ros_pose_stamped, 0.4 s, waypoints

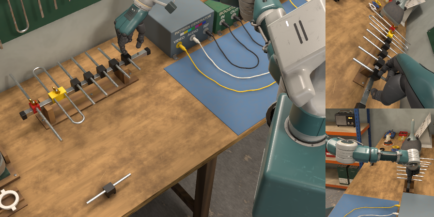R 565 -462 108, 1 0 -100, 58 81 1, 20, tips 15 22 124, 15 71 125, 6 44 72, -10 40 62, -21 39 56. Base. Camera 144 559 1086, 19 -63 -76, -96 -30 0
pose: {position: {x: 0.5648, y: -0.4622, z: 0.1076}, orientation: {x: 0.305, y: 0.952, z: 0.002, w: 0.004}}
gripper: {position: 0.0200}
thumb: {thumb_x: 0.0151, thumb_y: 0.0225, thumb_z: 0.1240}
index: {index_x: 0.0150, index_y: 0.0713, index_z: 0.1250}
middle: {middle_x: 0.0064, middle_y: 0.0436, middle_z: 0.0718}
ring: {ring_x: -0.0100, ring_y: 0.0399, ring_z: 0.0620}
little: {little_x: -0.0213, little_y: 0.0390, little_z: 0.0561}
base: {forward: 0.0000, left: 0.0000, turn_left: 0.000}

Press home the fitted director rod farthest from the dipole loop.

pose: {position: {x: 0.5628, y: -0.4621, z: 0.0838}, orientation: {x: 0.304, y: 0.953, z: 0.000, w: 0.003}}
gripper: {position: 0.0205}
thumb: {thumb_x: 0.0149, thumb_y: 0.0226, thumb_z: 0.1240}
index: {index_x: 0.0147, index_y: 0.0714, index_z: 0.1251}
middle: {middle_x: 0.0064, middle_y: 0.0435, middle_z: 0.0746}
ring: {ring_x: -0.0099, ring_y: 0.0399, ring_z: 0.0646}
little: {little_x: -0.0210, little_y: 0.0390, little_z: 0.0590}
